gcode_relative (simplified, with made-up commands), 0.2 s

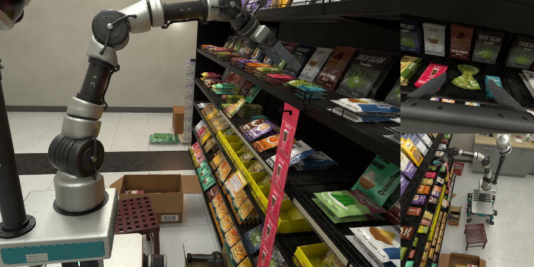R 145 -661 1209, -1 -81 -59, -100 0 1, 128. Camera -768 -196 1311, 92 -19 -35, -18 -98 6

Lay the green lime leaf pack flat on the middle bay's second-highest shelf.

G91 G1 X0.3 Y41.5 Z9.2 A-1.4 B-0.1 C0.0 S127.7
